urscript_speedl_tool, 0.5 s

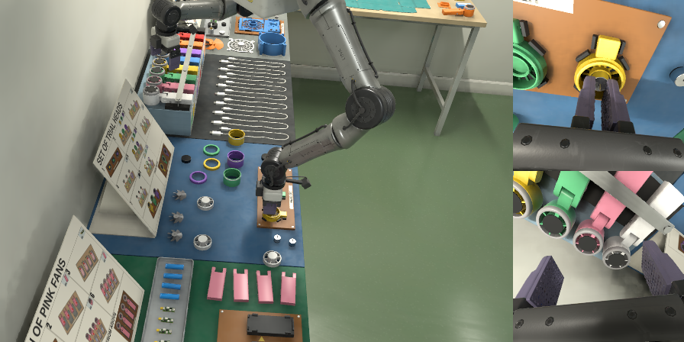R -230 935 1690, -5 100 6, 67 7 -74, 94. L 142 1143 1204, 0 100 0, -1 0 -100, 12. Base. Camera 1182, 6 64 77, 100 -9 0

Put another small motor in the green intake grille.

speedl(in_tool([0.000, 0.000, 0.000, 0.00, 0.00, 0.00]), a=5) # right
rq_move(0) # right
speedl(in_tool([0.007, 0.038, -0.044, 0.00, 0.00, 0.00]), a=5) # left
rq_move(175) # left
set_base([0.000, 0.000, 0.000])
